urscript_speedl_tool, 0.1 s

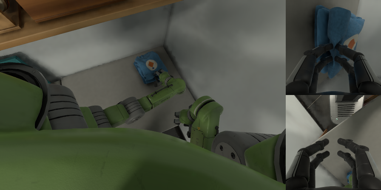R 213 634 89, 0 100 0, -98 0 20, 19, tips 18 -18 146, 18 18 147, -18 18 146, -18 -18 146. L 108 752 443, -36 64 68, -30 -77 57, 0, tips 19 9 147, 18 -7 146, -18 -7 146, -18 9 146. Base. Camera 1599, 0 94 35, 100 0 0

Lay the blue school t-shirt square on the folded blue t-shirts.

speedl(in_tool([0.000, 0.000, 0.000, 0.00, 0.00, 0.00]), a=5) # right
rq_move(216) # right
set_thumb([0.000, 0.000, 0.000]) # right
set_index([0.000, 0.000, 0.000]) # right
set_middle([0.000, 0.000, 0.000]) # right
set_ring([0.000, 0.000, 0.000]) # right
speedl(in_tool([0.000, -0.019, 0.005, 0.00, 0.00, 0.00]), a=5) # left
rq_move(255) # left
set_thumb([0.000, 0.000, 0.000]) # left
set_index([0.000, 0.000, 0.000]) # left
set_middle([0.000, 0.000, 0.000]) # left
set_ring([0.000, 0.000, 0.000]) # left
set_base([0.000, 0.000, 0.00])
